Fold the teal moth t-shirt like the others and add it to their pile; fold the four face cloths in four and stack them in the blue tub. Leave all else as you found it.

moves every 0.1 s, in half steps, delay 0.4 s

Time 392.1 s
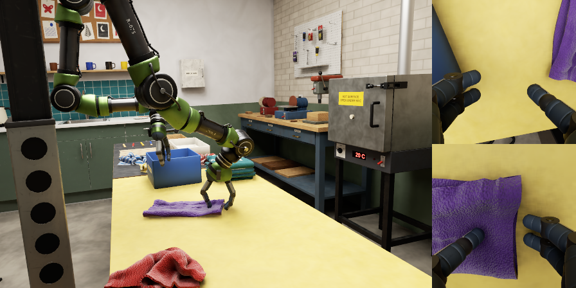C510 R496602522493600500600507494043t500469645i512529647m488529647e455500485 L444569567510599503495503400052t500535646i512466647m488466647e356504560

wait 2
R497502500t500504500i500495500m500495500
R496502499
R493502500500500497500t500504500i500495500m500495500
Rt500504500i500495500m500495500
R496502499t500504500i500495500m500495500
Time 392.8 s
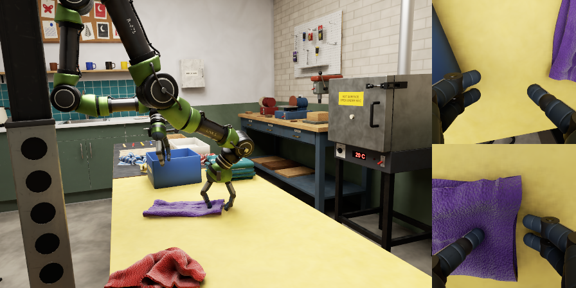C510 R496602522493600500600507494042t500469645i512529647m488529647e456500485 L444569567510599503495503400052t500535646i512466647m488466647e356504560

R496502499t500504500i500495500m500495500
R496502499500500497500t500504500i500495500m500495500
R494502498501500496500t500504500i500495500m500495500
R494502498t500504500i500495500m500495500
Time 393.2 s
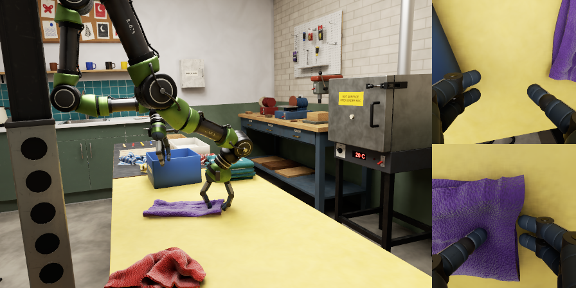C510 R496602522494600500600506494034t500473645i512523647m488523647e455500485 L444569567510599503495503400052t500535646i512466647m488466647e356504560

R494502498t500499500i500495500m500495500
R496502499500500497500i500495500m500495500
R496502499i500495500m500495500
R494502498500500497500i500495500m500495500
